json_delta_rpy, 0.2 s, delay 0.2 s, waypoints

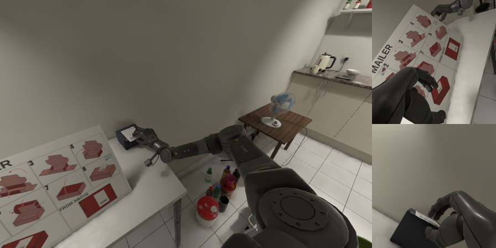R 672 -259 898, 84 22 -49, 50 2 87, 20, tips 15 31 124, 23 64 125, 6 66 125, -10 40 66, -21 39 59. L 399 229 987, 0 0 -100, -71 71 0, 47, tips 15 -16 125, 24 -78 125, 6 -78 125, -10 -40 66, -21 -39 59. Base. Head -42 33. Camera 81 -59 1396, 60 -56 -57, -67 -74 3

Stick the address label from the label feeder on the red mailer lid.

{"right": {"position": {"x": 6.6, "y": -0.1, "z": 0.2}, "rotation": {"roll": 0.0, "pitch": 0.6, "yaw": -0.3}, "grip": 0.19, "thumb": {"thumb_x": -0.1, "thumb_y": 2.0, "thumb_z": -0.4}, "index": {"index_x": 0.0, "index_y": -0.1, "index_z": 0.1}, "middle": {"middle_x": 0.0, "middle_y": -2.0, "middle_z": 0.1}, "ring": {"ring_x": 0.0, "ring_y": 0.0, "ring_z": 0.7}, "little": {"little_x": -0.1, "little_y": 0.6, "little_z": -0.4}}, "left": {"position": {"x": -0.2, "y": -0.1, "z": 0.1}, "rotation": {"roll": -0.1, "pitch": 0.0, "yaw": 0.0}, "thumb": {"thumb_x": 0.1, "thumb_y": 0.2, "thumb_z": 0.0}, "index": {"index_x": 0.0, "index_y": 0.7, "index_z": 0.0}, "middle": {"middle_x": 0.0, "middle_y": 0.6, "middle_z": 0.0}, "ring": {"ring_x": 0.0, "ring_y": 0.0, "ring_z": -0.7}, "little": {"little_x": -0.2, "little_y": 0.0, "little_z": -0.1}}, "base": {"forward": -0.2, "left": -0.5, "turn_left": 0.0}}
